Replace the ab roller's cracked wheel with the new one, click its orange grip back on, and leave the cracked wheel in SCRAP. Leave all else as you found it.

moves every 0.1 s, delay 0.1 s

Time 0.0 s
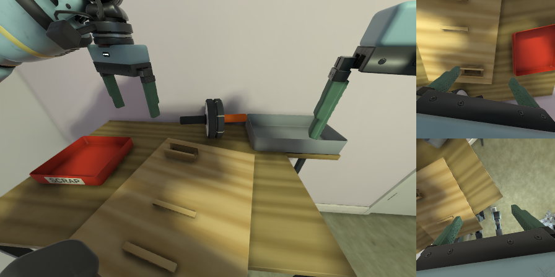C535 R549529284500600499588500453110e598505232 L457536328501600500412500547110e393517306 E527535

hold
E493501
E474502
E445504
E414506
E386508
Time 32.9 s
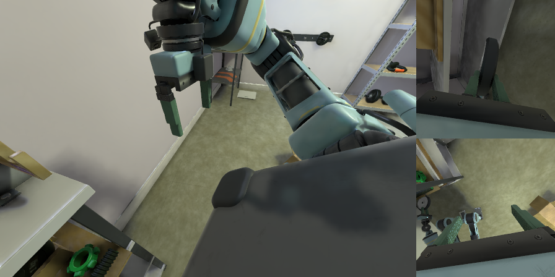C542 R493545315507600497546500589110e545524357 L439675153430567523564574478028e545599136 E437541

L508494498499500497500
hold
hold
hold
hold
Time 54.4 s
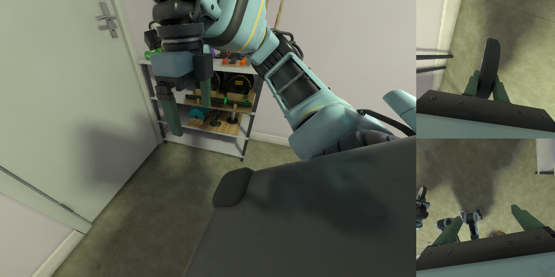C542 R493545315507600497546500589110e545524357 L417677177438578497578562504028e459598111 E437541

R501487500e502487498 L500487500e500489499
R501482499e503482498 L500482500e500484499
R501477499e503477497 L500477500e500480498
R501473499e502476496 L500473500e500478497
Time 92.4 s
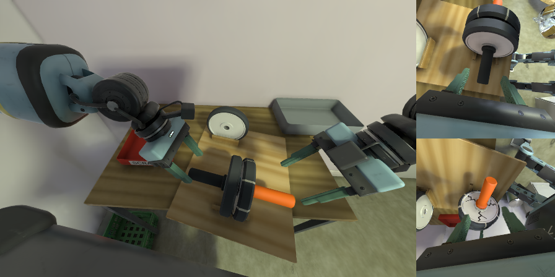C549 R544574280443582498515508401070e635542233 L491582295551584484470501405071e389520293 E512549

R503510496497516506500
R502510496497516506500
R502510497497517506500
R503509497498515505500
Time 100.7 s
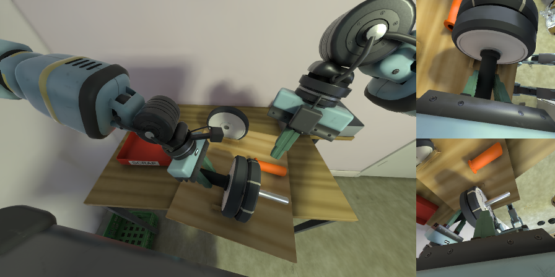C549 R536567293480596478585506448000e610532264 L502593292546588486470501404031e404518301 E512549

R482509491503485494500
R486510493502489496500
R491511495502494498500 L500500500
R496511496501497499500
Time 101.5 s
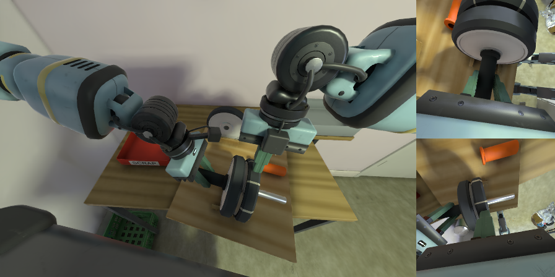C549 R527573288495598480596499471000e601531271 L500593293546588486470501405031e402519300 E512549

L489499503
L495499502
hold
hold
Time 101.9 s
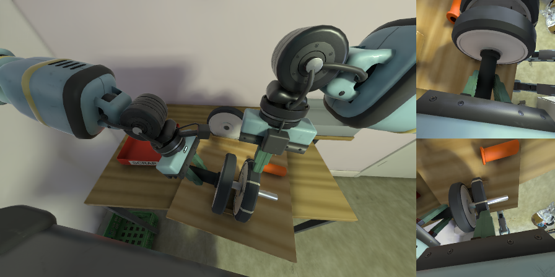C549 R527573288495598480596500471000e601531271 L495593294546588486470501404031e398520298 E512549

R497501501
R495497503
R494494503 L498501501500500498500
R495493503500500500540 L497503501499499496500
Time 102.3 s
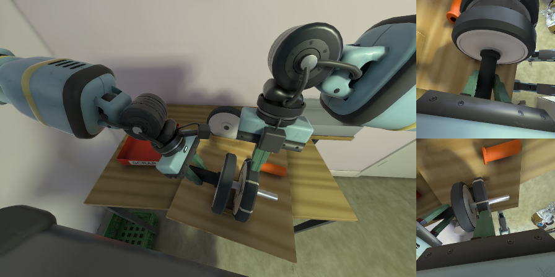C549 R526572289495598480596499471000e600531271 L495593294546587486470501405031e398520298 E512549

R495497502500500500540 L496504501498499495500
R496500501500500500540 L497504501498499495500
R498501501500500500529 L499502501499499496500
R498502501
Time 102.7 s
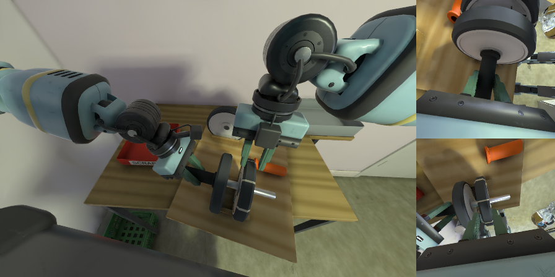C549 R524571290495598480596499471035e598530272 L494595295552584485471500404031e393524297 E512549

R498507499
R499512497
R499517496
R499519496
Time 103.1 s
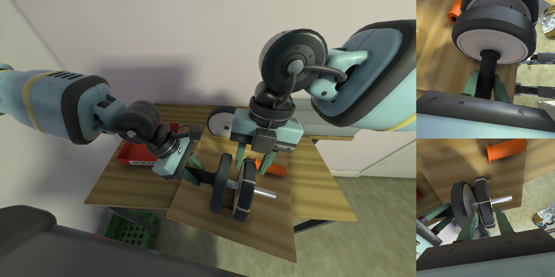C549 R523575289495598480596499471042e598532273 L494595295553584485471501404031e393525297 E512549

R499517497
R499513498500500500460e501503500
R500507499500501500460
R500503499500501500463
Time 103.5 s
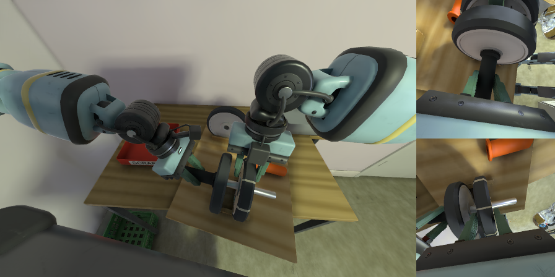C549 R523581288495598480596499471030e598535273 L494595295553584485471501404031e393525297 E512549

hold
R500501500
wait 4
R506497498 L500496500
R514494496 L500494500500500499500
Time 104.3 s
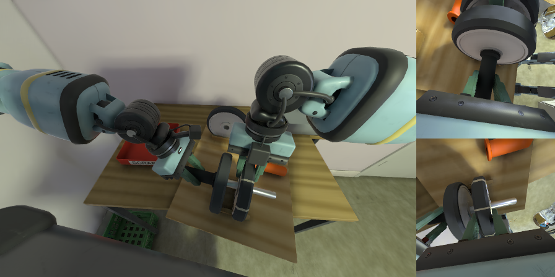C549 R523581288495598480595499470028e598535273 L494595295553584485471501404031e393525297 E512549

R524494493 L500494500
R531496491 L500497500
R535498490
R536499489
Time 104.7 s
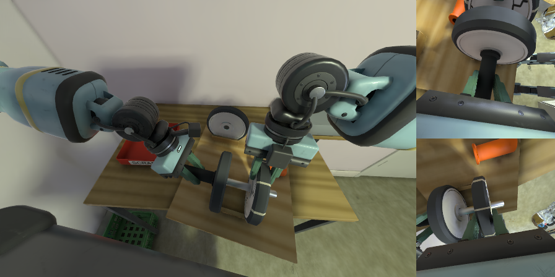C549 R533580285495598480595499470028e607535267 L494593295553584485471501404031e392524296 E512549

R537499490e530500473
R536497492499502501500e526499473
R528492502498508503500e521499477
R520487513496513505500
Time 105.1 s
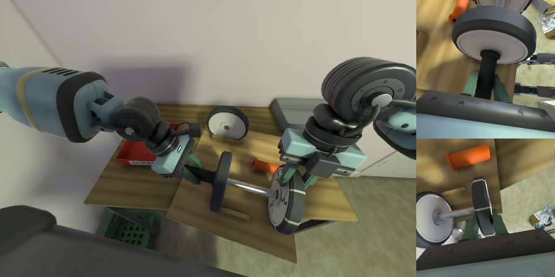C549 R548579281493598480595500469028e620536256 L494593295553584485471501404031e392524297 E512549

R515484519496516507500
R512484520496517507500 L501499499
R511484520496517507500 L505501498499500496500
R511484519496517507500 L508504497497500492500e495510500
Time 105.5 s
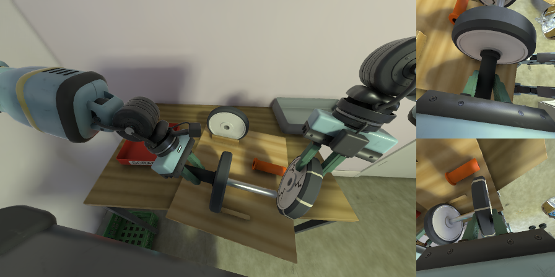C549 R556573288479595477585506448028e624536250 L494593295553584485471501404031e392524297 E512549

R510485519497518508500e505498493 L507507498496500487500e490521499
R506484520498519509500 L506510496495502485500e484532496
R501485521499520510500 L502511495496504483500e481537492
R496489522500522510500 L498512493496506483500e479541488
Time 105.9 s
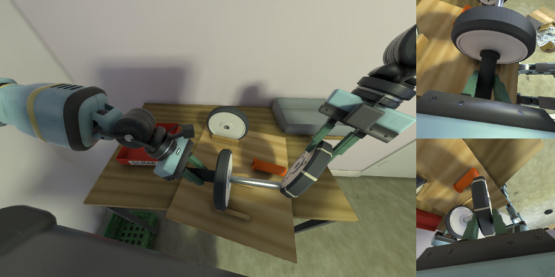C549 R561567295466591475571507430028e625535248 L496596296566573484476500403032e388532295 E512549

R491491521501523510500 L497511494497507483500e481543486
R488493516499521509500 L498511498497504484500e486541486
R486497512497518508500 L497509501496500487500e487531486
R481498511496517508500 L496506501498500491500
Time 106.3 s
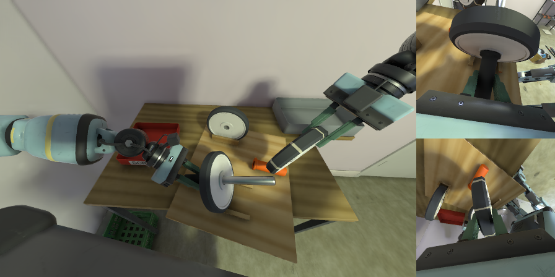C549 R558563303449585486545513412028e626536247 L495602294581554476471500404032e380549290 E512549

R478499510496517508500 L498503500499500495500
R476500509496517508500 L500500500499500498539
R475501509497517507500
R474501509497517507500 L499499500
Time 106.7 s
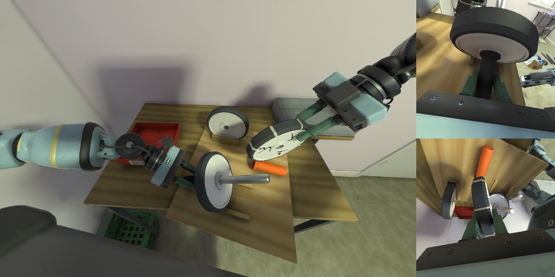C549 R549563307437578496519511402028e626538247 L494603295585547475471500404042e378555287 E512549

R474500509496516508500 L494494501
R474500508496516508500e498502503 L489487503
R473500508496517508500e498499503 L482477506
R474500508497516508500e498499503 L478469508501500501500
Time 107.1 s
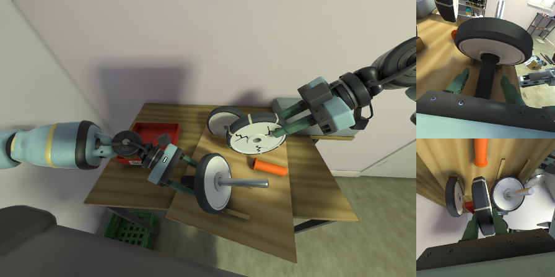C549 R538564311430571509493506400028e626539248 L492600295585546475471500404071e376554285 E512549

R480500506497513506500e498499503 L484462512501500503500
R486499504498509504500e498497502 L494457517501500505500
R493500502499505503500 L503456519502500506500
R498500501 L508457520502500507500
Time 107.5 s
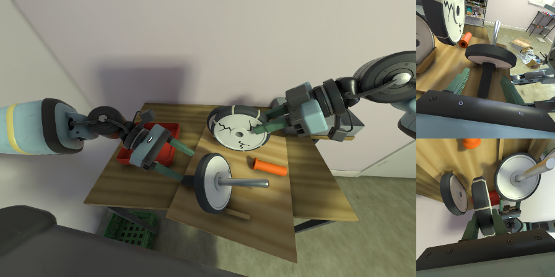C549 R528564315427565521472500404028e625539250 L486582302583551476471501404071e373543283 E512549

L510457520502500508500
L510456520502500507500
L512458521502500507500
L515462522503500508500e526471517
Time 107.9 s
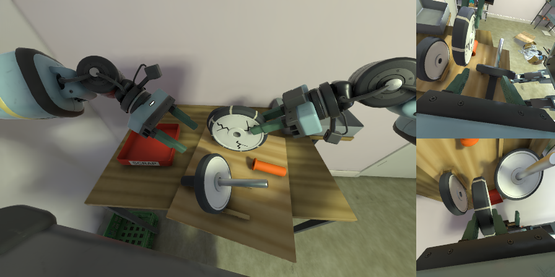C549 R528565315427564522471499404028e624539250 L489566310577559477471500404071e378536288 E512549

L521471524503500508500
L525481524502500507500
L522491519501500504500
L515498513501500502500
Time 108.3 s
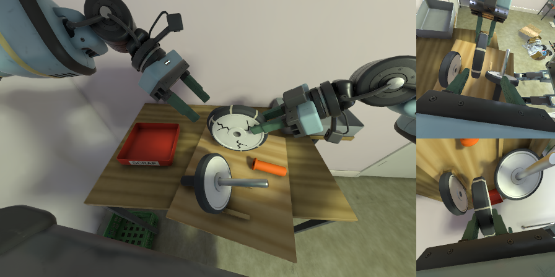C549 R528564315427564522471499404028e624539250 L498552320570569479471500404071e392525297 E512549

L507501506501500501500
hold
L500500500
hold
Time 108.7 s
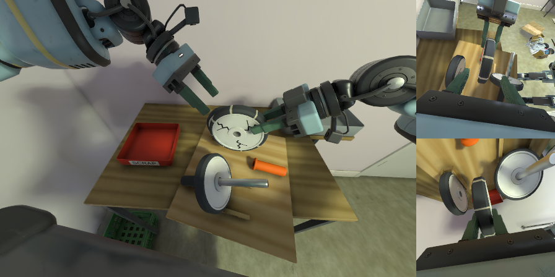C549 R528564315427564522471499404028e624539250 L502552323568570480471501404071e397524299 E512549

L501500500
L505505499
L509510497
L514516495501499500500
L518519494
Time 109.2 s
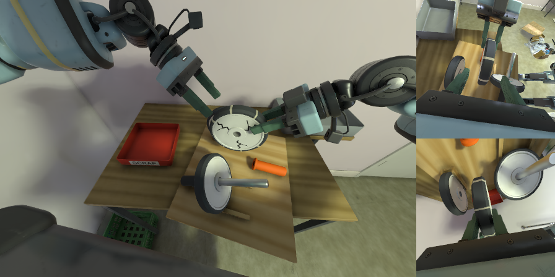C549 R528564315427564522471499404028e624539250 L504554323568570480471501404071e398524300 E512549

L517517494e511500505
R500499500501500501500 L513513496500500500460
L509510497500500500460
L507508498500500500460
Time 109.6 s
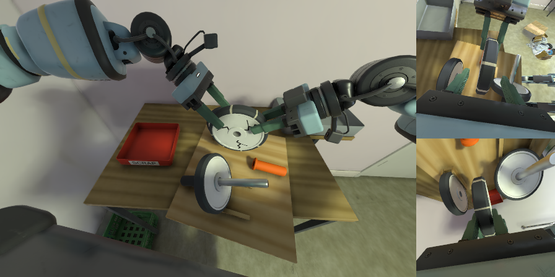C549 R528564315426564522471499404028e624539250 L511561320568571481472501404066e403525302 E512549

L504504499500499500460
L501501499500499500463
hold
hold
